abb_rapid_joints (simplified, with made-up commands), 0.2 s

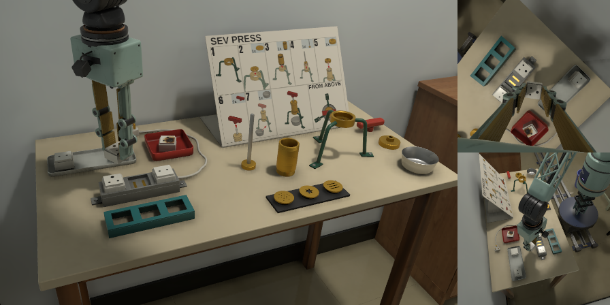R joints -39 56 77 0 47 95, 763 594 101, 1 0 -100, 83 56 1, 42. Torso joints 143. Camera -90 677 589, 79 -33 -52, -36 -93 4
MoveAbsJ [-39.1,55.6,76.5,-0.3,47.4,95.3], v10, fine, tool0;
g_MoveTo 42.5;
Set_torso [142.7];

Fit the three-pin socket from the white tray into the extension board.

MoveAbsJ [-39.4,54.3,79.6,-0.2,46.1,105.1], v100, fine, tool0;
g_MoveTo 32.8;
